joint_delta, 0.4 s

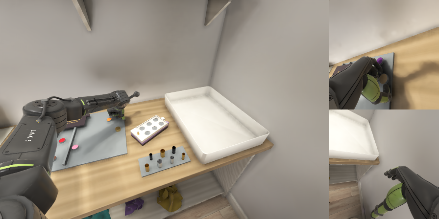R joints 88 82 -60 134 -100 87 -130, 378 -303 242, 0 0 -100, 100 0 0, 96, tips 15 -12 123, 21 106 124, 4 106 125, -13 107 122, -28 104 102. L joints 83 54 -103 65 55 -70 94, 566 524 4, 0 0 -100, -34 -94 0, 19, tips 17 -23 107, 17 -71 107, 6 -44 74, -10 -40 66, -22 -39 60. Torso joints 343. Base. Camera 101 33 546, 73 31 -61, 39 -92 0

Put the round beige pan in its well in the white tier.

R500499500500500500500500 L498499500498501501499494t501497500i500507501m500500500r500500500l500500500 B500500500
